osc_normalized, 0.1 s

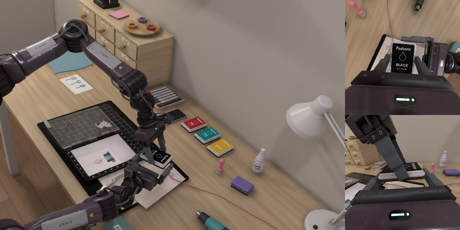R 613 255 121, 38 92 1, 92 -38 0, 110. L 614 258 146, 33 -14 -93, -39 -92 1, 70. Camera 722 -784 1104, -5 80 -60, 99 14 9

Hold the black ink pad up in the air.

[0.004, 0.009, 0.000, 0.000, 0.000, 0.000, -1.00, 0.000, 0.000, 0.000, 0.000, 0.000, 0.000, -0.09]
